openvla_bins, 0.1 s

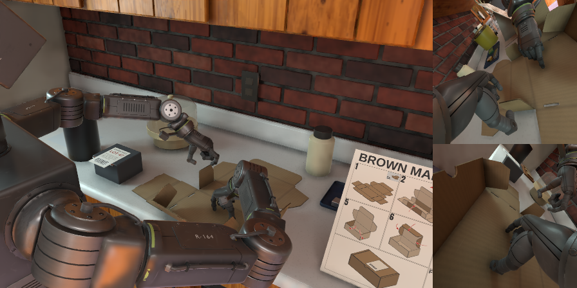R 19 203 1081, 1 89 46, -57 -37 73, 44, tips 12 2 103, 13 81 104, 5 36 63, -8 34 56, -18 33 50. L -40 68 1195, 8 89 45, -96 -5 27, 29, tips 12 -10 91, 13 -68 91, 5 -37 62, -8 -34 55, -18 -33 50. Base. Camera 1589, 0 -89 -46

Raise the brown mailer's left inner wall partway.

128 128 128 128 128 128 133 128 128 128 128 128 128 128 128 128 128 128 128 128 128 128 106 130 131 127 134 131 94 128 128 128 128 128 128 128 128 128 128 128 128 128 128 128 128 128 128
